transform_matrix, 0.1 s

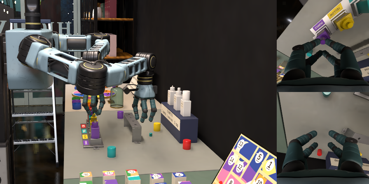R 485 -213 148, 0 0 -100, -26 96 0, 28, tips 18 -22 131, 19 22 131, -19 22 131, -19 -22 131. L 301 -80 143, 4 -6 -100, 62 79 -2, 8, tips 19 12 130, 19 -12 130, -19 -6 131, -19 4 131. Base. Camera 197 -1607 523, 18 96 -19, 98 -18 2
right matrix: -0.964 -0.265 -0.002 0.485 -0.265 0.964 0.001 -0.213 0.002 0.002 -1.000 0.148; gripper: 0.028; thumb: 0.018 -0.022 0.131; index: 0.019 0.022 0.131; middle: -0.019 0.022 0.131; ring: -0.019 -0.022 0.131
left matrix: -0.786 0.617 0.043 0.301 0.614 0.787 -0.062 -0.080 -0.072 -0.022 -0.997 0.143; gripper: 0.008; thumb: 0.019 0.012 0.130; index: 0.019 -0.012 0.130; middle: -0.019 -0.006 0.131; ring: -0.019 0.004 0.131
base: 0.000 0.000 0.000

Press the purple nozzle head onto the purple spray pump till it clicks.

right matrix: -0.964 -0.265 -0.001 0.482 -0.265 0.964 0.000 -0.212 0.001 0.001 -1.000 0.149; thumb: 0.018 -0.023 0.130; index: 0.019 0.023 0.131
left matrix: -0.786 0.617 0.044 0.299 0.614 0.787 -0.063 -0.079 -0.073 -0.022 -0.997 0.145; gripper: 0.000; thumb: 0.019 0.001 0.125; index: 0.019 0.007 0.121; middle: -0.019 0.014 0.119; ring: -0.019 -0.016 0.119
base: 0.019 -0.011 0.000
